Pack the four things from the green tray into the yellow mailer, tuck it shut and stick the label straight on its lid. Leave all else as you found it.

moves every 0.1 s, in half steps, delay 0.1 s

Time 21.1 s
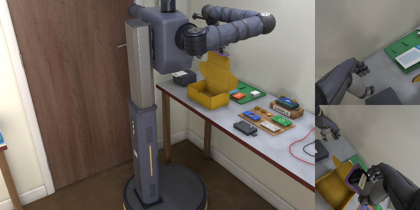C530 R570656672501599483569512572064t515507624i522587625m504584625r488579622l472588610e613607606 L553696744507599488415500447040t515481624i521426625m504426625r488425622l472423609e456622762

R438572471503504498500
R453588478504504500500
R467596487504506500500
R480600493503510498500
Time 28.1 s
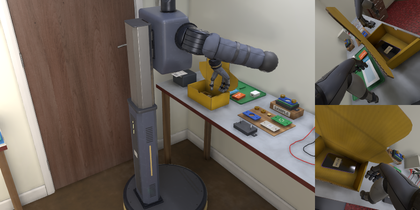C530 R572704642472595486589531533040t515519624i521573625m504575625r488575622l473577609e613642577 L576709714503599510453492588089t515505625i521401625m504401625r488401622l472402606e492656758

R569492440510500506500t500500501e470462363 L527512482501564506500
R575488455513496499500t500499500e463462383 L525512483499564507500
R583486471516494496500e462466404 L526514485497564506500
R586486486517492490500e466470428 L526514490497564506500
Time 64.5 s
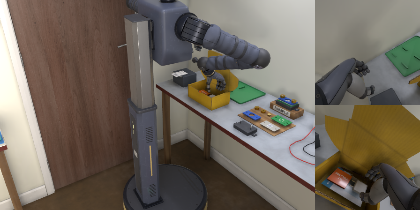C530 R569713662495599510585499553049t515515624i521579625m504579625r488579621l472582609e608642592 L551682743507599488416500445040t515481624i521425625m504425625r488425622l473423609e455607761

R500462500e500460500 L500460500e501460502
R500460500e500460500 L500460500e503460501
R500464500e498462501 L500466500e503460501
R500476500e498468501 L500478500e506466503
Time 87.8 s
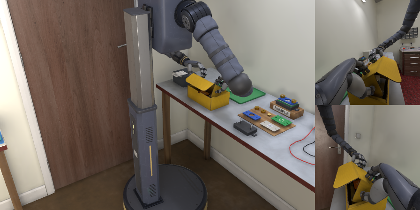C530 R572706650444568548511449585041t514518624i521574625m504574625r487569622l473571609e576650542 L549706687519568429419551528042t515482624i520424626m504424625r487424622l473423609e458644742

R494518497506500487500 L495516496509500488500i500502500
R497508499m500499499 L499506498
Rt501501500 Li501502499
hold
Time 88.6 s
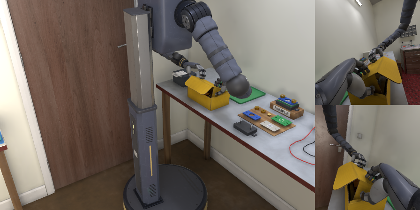C530 R572707649445569548510449585042t514517624i521574625m504574625r487570622l473571609e573652542 L548708686521569431421553529042t515481624i522425625m504424626r487424622l473423609e456646739

R549456493474502543500 L509476520483500526500
R550440490484514528500t500496501i501505501m500505501r500506500l499506501 L509474527482500529500i499501500
R541426491497526506500t500487501i501514501m500515501r500517501l499517500 L510472534482500529500t500499500i499501501
R520426495500538491500t500482500i500519500m500520500r501518501l499523498 L519476537486502524500t500502500i499500501m500499501
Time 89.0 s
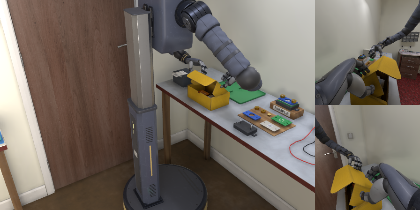C530 R581695648433560543526465590046t515515625i521577626m504576626r487573622l472574610e583644541 L550702691507562422411540523039t515479624i521426625m504425625r487424622l473423609e460641745

R504434502496546484500i500515499m500516499r500519499l501518497 L529484539492504518500i500499500
R496446509494548485500t500492499 L549498537500502509500i500499500
R492458514493544488500i500503500m500503500r500507499l501503499 L564508532506502503500t500501500
R490466515492538491500 L571518524506500503500t500501500
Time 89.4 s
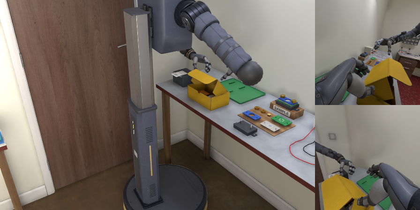C530 R583682649456568559551464578080t515499625i521594625m504595625r487594622l473595607e581633529 L558700699499560420408530523041t515481624i521425625m504424626r487424622l473423609e468640750

R493472516492534493500 L570524513506496506500
R489476518487534494500 L565532497505494509500
R480480521483534494500 L562536483503492510500
R474488527477532497500 L557538467502490512500
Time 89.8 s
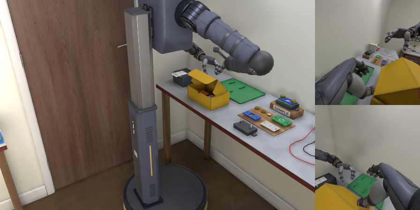C530 R581676653477574563568466565082t515499624i521595625m504595625r488596622l472597606e590624532 L573706701498562422406525522042t515482624i521425625m504424626r487424622l473423609e482645748

R470494533474528499500 L552540459501490513500
R467500539468524500500 L546538455501490513500
R464508546462520501500 L538534453500490512500
R461514550459516500500 L530528455500492512500
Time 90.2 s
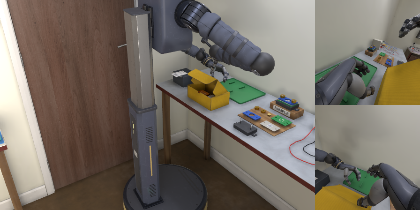C530 R574676660488586549580479556082t515499624i521595625m504595625r488596622l472597606e598632548 L584714692497562422402515515042t515482624i521425625m504424626r487424622l473423609e493650743

R460518548459512496500e513544652 L521526460499492510500
R462516542464508493500e500532638 L513522467499492507500
R469512534472506491500e488524613 L506520469499496507500
R481506520483504494500 L503512480500498504500
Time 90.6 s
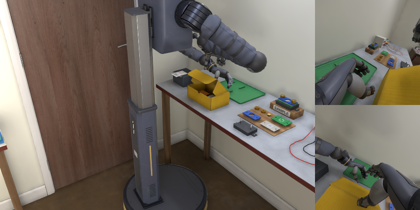C530 R566680669494597523584493554082t515499624i521595625m504595625r488596622l472597606e600642579 L588720683497561421401508510042t515482624i521425625m504424626r487424622l473423609e499653739

hold
hold
hold
R494508497t500501500i500499500m500499500r500499500 L496500498
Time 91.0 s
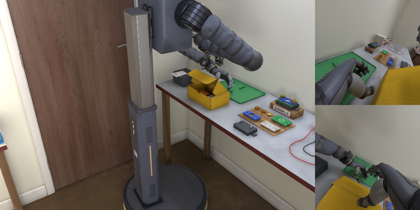C530 R565680671496598518585494553082t515499624i521595625m504595625r488596622l472597606e599644588 L588721681497561421401506509042t515482624i521425625m504424626r487424622l473423609e500654737

R488514495t500505501i500498501r500498500l500498501 L491500496
R486518492499500498500t500502500i500498500m500498500l500499500 L488500495
R485518490t500507501i500497500r500497500l500497501 L491500496
R485518490t500500499i500500499m500497500 L495498496
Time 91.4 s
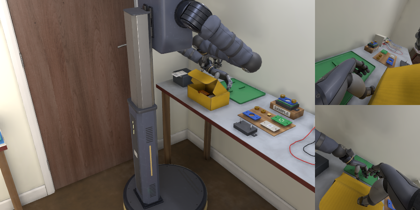C530 R562684669497598518584493553077t515502625i521593626m504594625r488594622l473594607e597645587 L586721681497561421401506509042t515482624i521425625m504424626r487424622l473423609e499654738

R486518492t500504500i500499500m500498500r500497500l499499500
R486520492t501512500i500494501m500495500
R485520490t500502500i500497500m500499500r500498500l499502500 L500500500
R486520492t500509500i500494500m500497500
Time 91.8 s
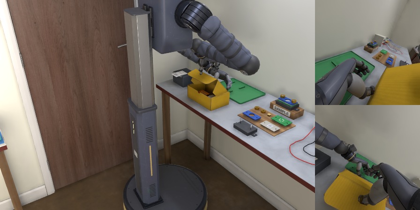C530 R559688667497598518584493553065t515510625i521589626m504590625r488591622l473589609e595648586 L586721680497561421401506509042t515482624i521425625m504424626r487424622l473423609e498654738

R489522493t500496500i500503500m500499500r500498500l499501500e495506499
R493524495t500496500i500499500m500498500r500498500l500499500e496504498
R496526498t500496500i500498500m500497500r500497500l500497501e494504494
R497528499t500505500i500498500m500499500r500497500e494506494
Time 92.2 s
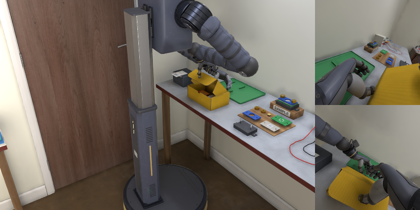C530 R557693666497598518584493553065t515508625i521588626m504588625r488589622l472590609e594650586 L586721680497561421401507509042t515482624i521425625m504424626r487424622l473423609e498654738

R499528498502500499500t500515499i500496500m500498500r500496500l500497500e494506494
R500526500502500496500t501524497i500492500m500496500
R503522501505500493500t501522496i500490499m500495499
R503516501510500485500t500510498i500497499m500498499
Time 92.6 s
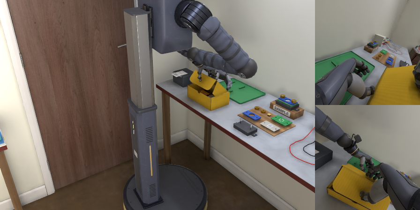C530 R557698666498598519584491553048t516521624i521582626m504585625r488585622l473586609e592651584 L586721680497561421401507509042t515481624i521425625m504424626r487424622l473423609e498654738

R503514501513500479500t499496501r500496500l500496500
R503514501514502476500t499499501i500498500m500499501r500493500l500493500
R502514499514502476500t500502500e486512508
R499516498516500475500i500498500m500499500
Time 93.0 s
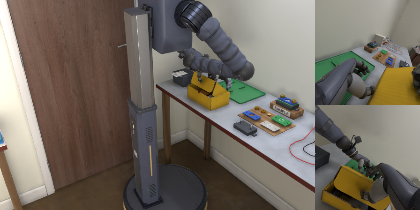C530 R557701666513595529582473551046t515520624i521579625m504583625r488580622l473581609e589654584 L586721680497561421401507509042t515481624i521425625m504424626r487424622l473423609e498654738

R496518498516500475500t499495500m500498500r500499500
R496514498510500485500t499493501i500499500m500495500
Rt499492500 Lt501502501
Rt499496500
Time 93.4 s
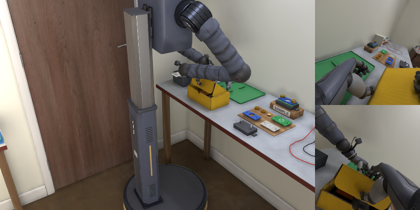C530 R557703666525589537577458548048t515516624i521578625m504579625r488578622l473579609e586656585 L586721680497561421401507509041t515481624i521425625m504424626r487424622l473423609e498654738

R500500500
Rt500501500
hold
Rt500503501 Lt500502500
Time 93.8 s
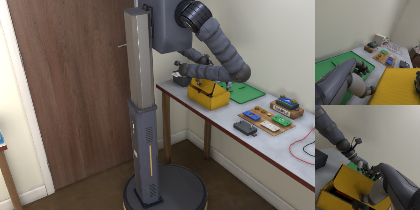C530 R557703666525590537577458548050t515513624i521578625m504578625r488578622l473579609e586656585 L586721680497561421401507509042t515481625i521425625m504424626r487424622l473423609e498654738

Rm499499500
R500504500502500496500t500504500
R496514498507500489500e479516487 Lt501502499
R492522493512500481500t500504499e462528478
R491524492511500480500t500504500m500498500e462526482
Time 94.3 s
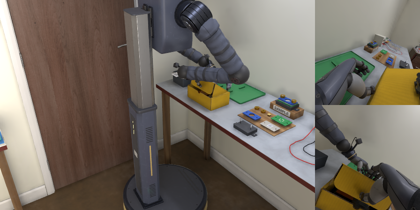C530 R556705666530587540575453547048t515514625i521578625m503578625r488578622l473579609e584658584 L586721680496561421401506509042t515481624i521425625m504424626r487424622l473423609e498654738

R492522493511500482500t500503500i500501500m500499499r500501500l500501500e468520488
R494520494508500486500e471516489
R495516496506500490500e478514490 Lt500503501
Rm501498500
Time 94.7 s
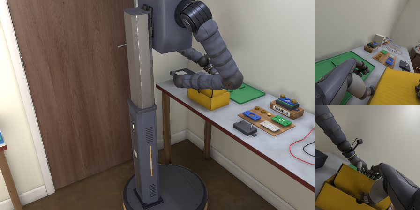C530 R555708665540580545568441543048t515515625i521579625m504579625r488579622l473580609e577662580 L586721680497561421401507509042t515481624i521425625m504424626r487424622l473423609e498654738

Rr499500499
R502502499t499502500
hold
R499502498499502498500t499500500i500502500m499500500r500502500l500503500
R493504495490510494500t499499500e468516497
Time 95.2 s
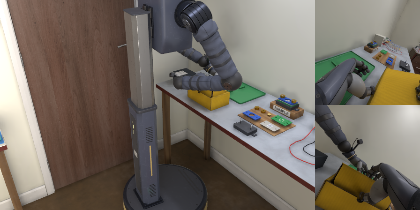C530 R555709664541579546567440543049t515515625i521579625m504579625r487579621l473580609e576663580 L586721680497561421401506509042t515482624i521425625m504424626r487424622l473423609e498654738

R486506492483516491500t498496500i500504501m500503500r501504501l500503500e448526493
R482508489481514495500t498495499i500503500m500503499l500503500e446524489
R483508491481510504500t499494499i500504500m500504499r500505500l500505500e457518485
R483512491483504514500t501494500i500505500m500504500r500505500l500506500 Lt501500500
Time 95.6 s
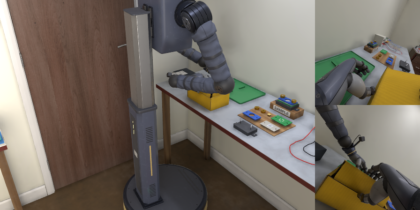C530 R552710662548582532569442543059t514511624i521585625m504585625r488584622l473585609e567667578 L586721680496561421401506509044t515483625i521425625m504424626r487424622l473423609e498654738

R485516490485500522500t501494501i500505500m500504500r500505500l500503500 Lt500498500
R485516490484500525500t501494501i499506500m500505500r500505500l500503499
R488516491484500528500m500504500r500504500l500504499
R492514493482500529500m500502500
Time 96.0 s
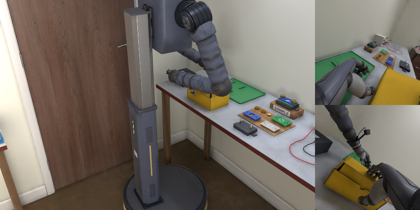C530 R549713660534592521578460549076t515503625i521594625m504594625r487591622l473590609e564669576 L586721680497561421401506509043t515482625i521425625m504424626r487424622l473423609e498654738

R496512498484500525500m500499500
R500510500487500521500i500498500m500497500e509496504
R500510500491500517500m500495500e509496504
R500506500496500509500i500497500m500494500
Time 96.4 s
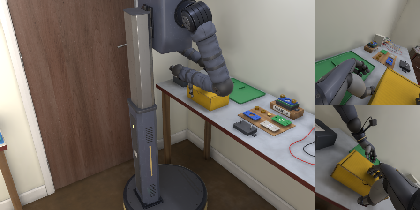C530 R547716659517598511583480552078t515502625i520594625m504597625r487592622l473594608e565668575 L586721680497561421401507509042t515482625i521425625m504424626r487424622l473423609e498654738

Rm500494500
R499502498498500501500m500493500
Rm500492501
Ri501499500m500492501
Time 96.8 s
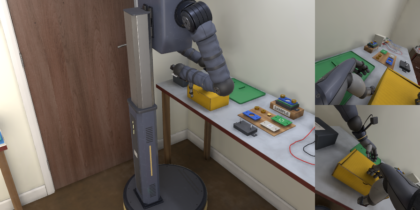C530 R547716659515598510583482552076t515502625i520592625m504595624r487592622l473594608e566668575 L586721680497561421401507509042t515482625i521425625m504424626r487424622l473423609e498654738

R500500500498498501500t500503499i501494500m500491501r500495500l500490502 L501496502
R500492500497492502500t500510499i500487500m500487500r500489500l500484502 L506480510
R503482498495484503500t500510499i500487500m500488500r500489500l500485501 L505462525501498495500t500494500i500505500m500506500r500506500l500505500
R513474499494478501500t500512500i500488500m500488500r500488500l500489500 L483446547501492481500
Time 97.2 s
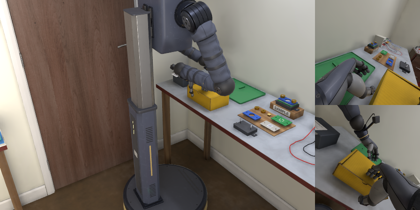C530 R547715659514599509581484556061t515508624i521583625m504584625r487585622l473581610e567667575 L587718682497561421401507509042t515482625i521425625m504424626r487425622l473423609e498653739

R521472497492474502500t500511500i500488500m500488500r500488500l500490500 L453442559500488468500t500494500i500505500m500506500r500506500l500505500
R531470494492472502500t500511500i500488500m500488500r500488500l500489500 L416452559502484460500t500495499m500502499l500503500
R540470493491468500500t500510500i500488500m500488500r500487500l500490500e568456482 L391468551504480459500t500499500m500502500l500501500e347490486
R547474494490466499500t500509500i500495500m500489500r500494500l500495500e572448484 L378484540505476460500i500502500m500501500l500501500e352480474
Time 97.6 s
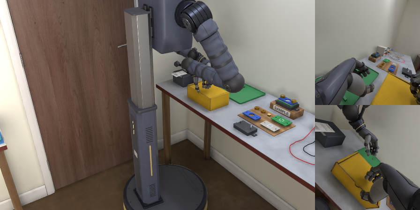C530 R553709658511599505568489572033t515521624i521568625m504570625r487570622l473568610e576662572 L575707694520560423405531500029t515474624i521430625m504431625r487431622l473429609e478650743

R553480495490464499500t500509500i500495500m500495500r500494500l500497500 L375494532509474463500t500501500e362478459
R555486496490464499500t500503500i500499500m500499500r500496500 L374504526511470464500e371480440
R554488497491466496500t500506498i500493498m500498499 L372508527513468463500e382486418
R552492498490466494500t500503500i500498500m500498500 L371510528516466463500e394490399
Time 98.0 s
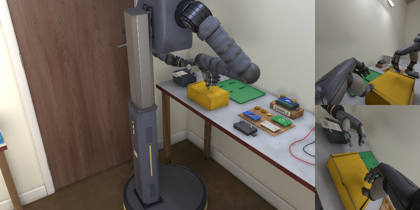C530 R564705657512599500546494589018t515530624i521562625m504563625r487562622l473563609e591650568 L549705701551556435419556485028t515475624i521432625m504432625r487432622l472429609e448646734

R550496499490466494500t500506498i500497499m500498499 L370514530520464463500
R547496501491470496500t500497501i500502501m500500501 L374520533523460464500
R545498502492474498500t500501500i500499500m500499500 L384526539525458467500
R540498502493476499500t501510497i500495498m500497499 L402534542525458472500
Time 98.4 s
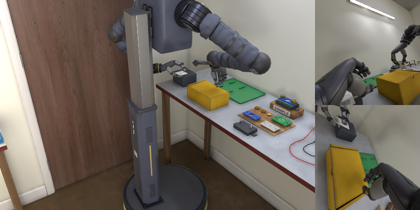C530 R575704657516599497523499597013t515533623i521560625m504561625r487561622l473563609e600638566 L523708710580547462443579476028t515475624i521432625m504432625r487432622l472429609e429644712

R534498504493480499500t500499501i500501500m500499500 L424538544524460477500
R530500504493482499500t500505499i500498500m500498500 L448540541521466484500
R523500503496486500500t499494502i500504502m500501501 L469536531516474491500
R513500502m500501500 L487522517509486495500
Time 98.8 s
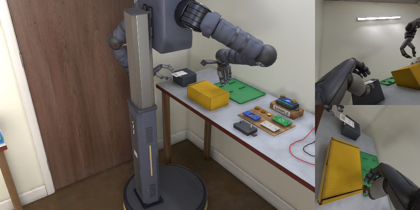C530 R582703657517598494508505600007t516537623i521558625m504559625r487561622l473563609e606630567 L509715720592537492462590478028t515475624i521432625m504432625r487432622l472429609e430650698

hold
Rt500499501i500501500m500501500
R500500500500500500500
R500500500
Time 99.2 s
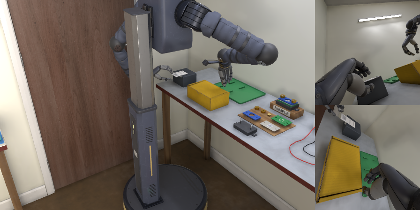C530 R583703657517598494507505600013t515533624i521561626m504560625r487561622l473563609e607629567 L508717721593536497464591479028t515475624i521432625m504432625r487432622l472429609e433653697

L502500499
L508500502
L515500505501498502500
L519500510
L520500511498498501500
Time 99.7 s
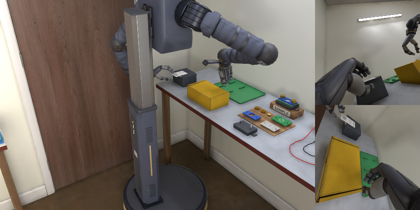C530 R583703658517598494507505600012t515533625i521561625m504561625r487561622l473563609e607629567 L510717722593537497464591479028t515475624i521432625m504432625r487432622l472429609e433653697

L521500513
L520500511500500500500
L517500509
L510500506
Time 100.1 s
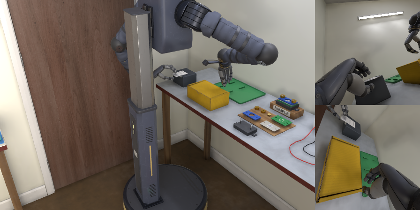C530 R583703658517598494507505600012t515533625i521561625m504561625r487561622l473563609e607629567 L515717725593537498463590478028t515475624i521432625m504432625r487432622l472429609e435654698

L506500503
hold
hold
Lt500495500i500505500m500505500r500506500l500505500
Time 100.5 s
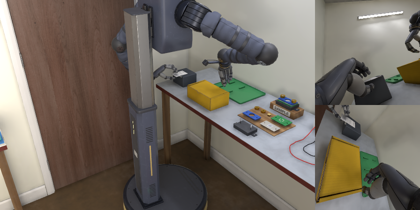C530 R583703657517598494507505600012t515533625i521561625m504561625r487561622l473563609e607629567 L516717726593537498463590478028t515475624i521432625m504432625r487432622l472429609e435655698

hold
Li500506500m500505500r500506500l500505500
Lt500496500i500506500m500506500r500506499l500505500
Lt500496500i500506500m500505500r500506500l500505500
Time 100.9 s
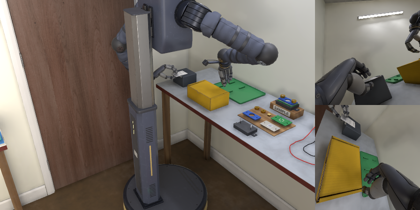C530 R583703657517598494507505600012t515533625i521561625m504561625r487561622l473563609e607629567 L516717726593537498463590478018t515470624i521438626m504437626r487438622l472434609e435655698

Lt500496500i500506500m500506500r500506500l500505500
Lt500496500i500506500m500506500r500505500l500505500
Lt500496500i500506500m500506500r500506500l500505500
Lt500496500i500506499m500506499r501501499l500505500
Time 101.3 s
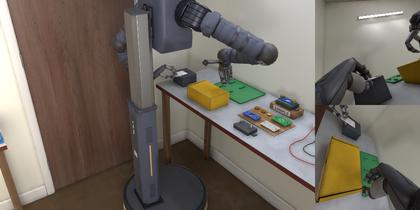C530 R583703657517598494507505600012t515533625i521561625m504561625r487561622l473563609e607629567 L516717726593537498464591478006t515465624i521445626m504445626r487444622l472441609e435655698

Lt500495500m500502499l500505500
Lt500497499m500502499r501503499l500508500
Lt500492497i500504498m500503498r500502499
Lt501488495i500507497m500505497l501503499
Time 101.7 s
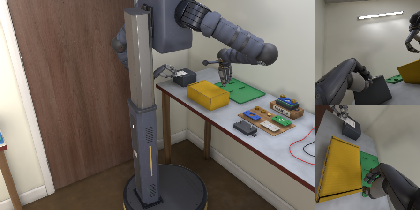C530 R583703657517598494507505600012t515533625i521561625m504561625r487561622l473563609e607629567 L516717726593537498464591478000t515463624i521449625m504446626r488445622l471448610e435655698

Lt501488495m500505497r500503499l501502499
Lt501489496i499508497m501506498r500502499l501502499
Ll501501500
hold
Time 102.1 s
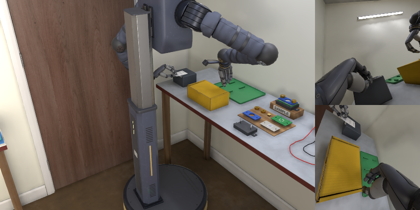C530 R583704657517598494507505600012t515533625i521561625m504561625r487561622l473563609e607629567 L516716726593537498464591479000t516461623i521450625m504447625r487445621l472449609e435655698

hold
L501494502
L504484502
L505474504
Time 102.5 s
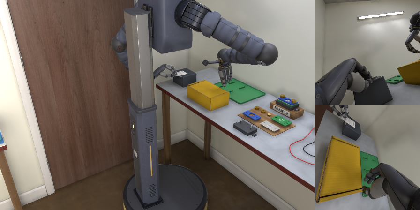C530 R583704657517598494507505600012t515533625i521561625m504561625r487561622l473563609e607629567 L517716726593537498463591478000t516461623i521450625m505449625r487446621l473450609e435654698

L507468505t501493498i499505498m499500499r500499500
L508466507
L508466507
L505464504t501494498m500502499
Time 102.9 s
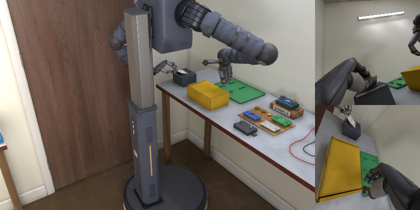C530 R583703657517598494507505600012t515533625i521561625m504561625r487561622l473563609e607629567 L518709727593537498463590478000t515461624i520450625m504448625r487446621l473450609e431651699

L505464497
L516466475502498503500
L530468448505498504500
L545480426505498501500
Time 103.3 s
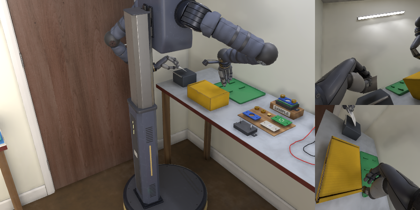C530 R583703658517598494507505600012t515533625i521561625m504561625r487561622l473563609e607629567 L521701724592539499462590479000t515461624i520450625m504448625r487446621l473450609e426646697

L556492413506500499500
L560498408504500495500
L560498408503500494500
L560496408503498494500
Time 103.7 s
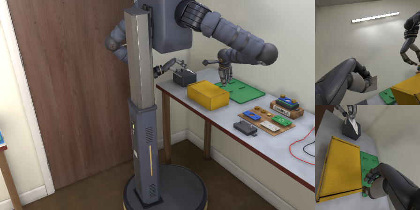C530 R583703657517598494507505600012t515533625i521561625m504561625r487561622l473563609e607629567 L533699705593537501464591482000t515461624i520450625m504448625r487446621l473450609e427649687

L560496408503498494500t501492498i500507498
L560498408t501494498i500506498m500501500e529526479
L559500409e527524503
L555504418497502502500t501493497e529524511
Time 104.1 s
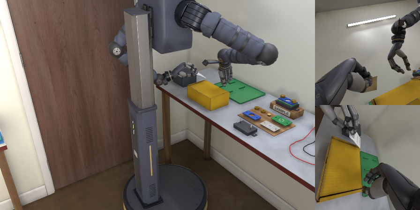C530 R583704657517598494507505600012t515533625i521561625m504561625r487561622l473563609e607629567 L547699684594534503467593483000t515461624i521451625m504448625r487446621l473450609e434655677

L551508427493502504500t501491497i500506497m501502499e532524500
L542508440491502505500t501489497i499507497m501503499
L532506454491502505500t501491497i499506497
L516504475495502503500t501493498i499506498m500502499
